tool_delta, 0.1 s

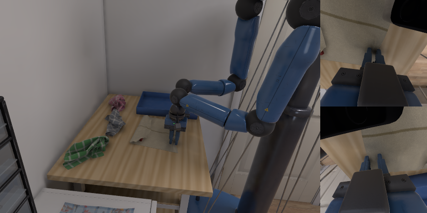R 133 570 933, 0 100 0, -98 0 20, 25. L 100 570 806, 0 100 0, 98 0 -21, 15. Base. Camera 583, 3 44 90, 100 -6 0

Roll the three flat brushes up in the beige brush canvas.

R500503503500500500490 L499497502500500500497 B500500500
